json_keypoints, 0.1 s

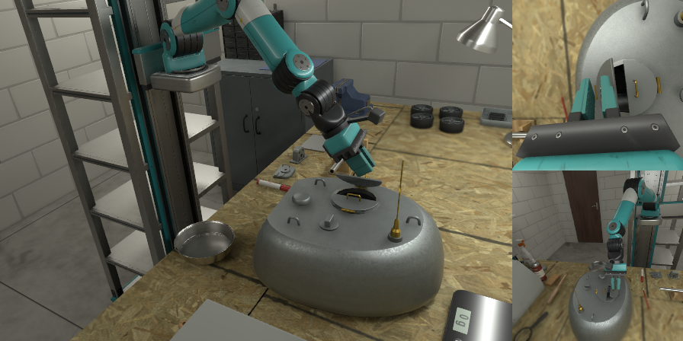R 866 -283 1092, 58 7 -81, 8 -100 -3, 13. Camera 1098 -1082 1529, -48 74 -47, 86 51 -8
{"arm": {"points": [796.3, -291.9, 1189.1, 864.9, -266.7, 1092.5, 867.5, -299.8, 1091.4]}}

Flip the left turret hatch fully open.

{"arm": {"points": [793.4, -257.7, 1189.7, 863.6, -250.0, 1091.3, 866.2, -282.7, 1096.2]}}
